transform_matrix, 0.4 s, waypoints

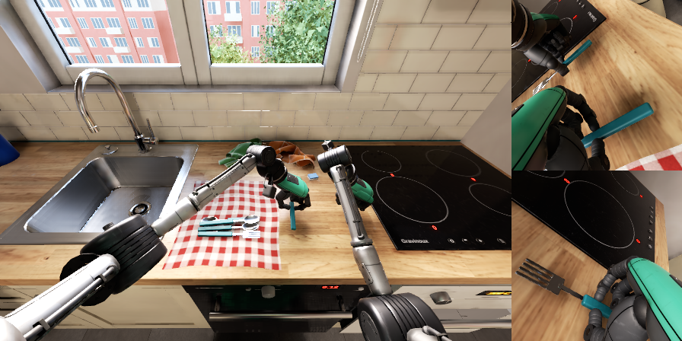R 494 -295 175, 1 1 -100, 0 -100 -1, 3, tips 17 34 106, 19 58 108, 7 45 63, -10 42 56, -22 42 51. L 478 -113 175, 0 2 -100, 0 100 2, 3, tips 17 -34 106, 19 -58 108, 7 -45 63, -10 -43 56, -22 -42 51. Base. Head 0 39. Camera 100 0 661, 76 0 -65, 0 -100 0
right matrix: 1.000 -0.002 0.011 0.494 -0.002 -1.000 0.013 -0.295 0.011 -0.013 -1.000 0.175; gripper: 0.003; thumb: 0.017 0.034 0.106; index: 0.019 0.058 0.108; middle: 0.007 0.045 0.063; ring: -0.010 0.042 0.056; little: -0.022 0.042 0.051
left matrix: -1.000 0.003 -0.002 0.478 0.003 1.000 0.020 -0.113 0.002 0.020 -1.000 0.175; gripper: 0.003; thumb: 0.017 -0.034 0.106; index: 0.019 -0.058 0.108; middle: 0.007 -0.045 0.063; ring: -0.010 -0.043 0.056; little: -0.022 -0.042 0.051
base: 0.000 0.000 0.000
head: 0.001 0.680

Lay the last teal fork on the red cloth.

right matrix: 0.992 0.124 0.012 0.488 0.124 -0.992 0.015 -0.294 0.014 -0.014 -1.000 0.184; gripper: 0.000; thumb: 0.018 0.040 0.103; index: 0.020 0.050 0.104; middle: 0.007 0.045 0.062; ring: -0.010 0.043 0.056; little: -0.021 0.041 0.052
left matrix: -0.988 -0.157 -0.005 0.471 -0.157 0.987 0.019 -0.092 0.002 0.020 -1.000 0.186; gripper: 0.001; thumb: 0.019 -0.041 0.103; index: 0.020 -0.050 0.104; middle: 0.007 -0.045 0.062; ring: -0.010 -0.044 0.056; little: -0.021 -0.042 0.051
head: 0.003 0.681
